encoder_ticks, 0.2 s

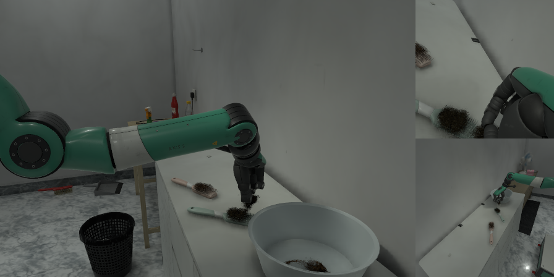R joints 1 31 65 27 -70 -48, 772 93 93, 1 0 -100, 72 69 1, 0, tips 20 52 131, 28 66 135, 9 56 79. Camera 466 -586 477, 27 92 -28, 96 -29 -3
2058,2395,2793,2355,1256,1501,0,20,52,131,28,66,135,9,56,79

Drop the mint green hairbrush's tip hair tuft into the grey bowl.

2054,2401,2811,2346,1234,1517,0,26,64,125,31,52,126,9,56,79
